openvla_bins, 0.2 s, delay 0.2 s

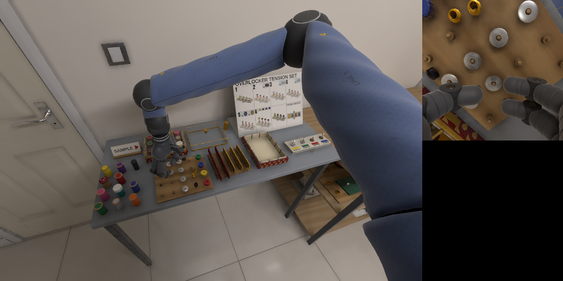R -180 120 758, 0 73 69, -46 61 -64, 23, tips 0 -23 159, 15 22 160, -15 22 160. Base. Head 4 43. Camera 658, 0 -73 -69

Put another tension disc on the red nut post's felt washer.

128 128 128 128 128 128 39 128 128 128 128 128 128 128 128 128 128 128 128 128 128
